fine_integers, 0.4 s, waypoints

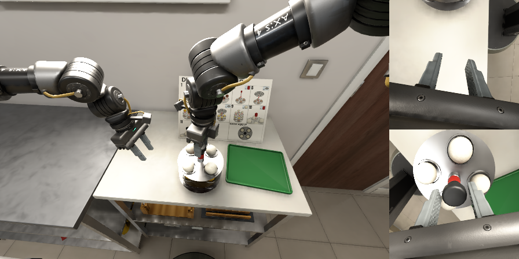R 450 16 187, 0 0 -100, 94 -34 0, 44. L 446 211 144, -8 -34 -94, -97 24 0, 38. Base. Camera 132 8 583, 71 7 -70, 9 -100 0
45038,1606,18683,-25686,-18086,-22,4363,44632,21081,14352,17502,-22446,3148,3828,0,0,0

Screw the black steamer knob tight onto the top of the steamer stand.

45025,1581,18641,-14725,-27759,-15,4363,44633,21087,14341,17502,-22446,3147,3828,6,1,1
